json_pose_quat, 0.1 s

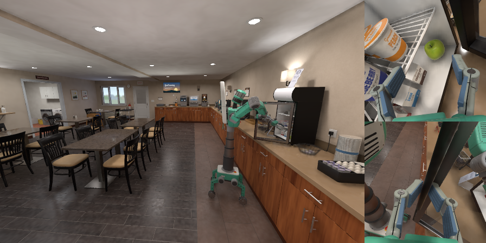R 318 -82 1245, -14 92 -38, 99 15 1, 12. L 670 45 1111, 72 -56 -42, -69 -65 -33, 84. Base. Camera -109 -2111 1556, -28 94 -19, 96 29 0
{"right": {"position": [0.318, -0.082, 1.245], "rotation": [0.422, -0.539, -0.630, -0.366], "gripper": 0.012}, "left": {"position": [0.670, 0.045, 1.111], "rotation": [0.078, 0.733, -0.414, 0.534], "gripper": 0.084}, "base": [0.000, 0.000, 0.000]}

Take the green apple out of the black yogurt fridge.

{"right": {"position": [0.324, -0.083, 1.243], "rotation": [0.417, -0.544, -0.628, -0.368], "gripper": 0.000}, "left": {"position": [0.651, 0.045, 1.106], "rotation": [0.085, 0.736, -0.412, 0.531], "gripper": 0.083}}
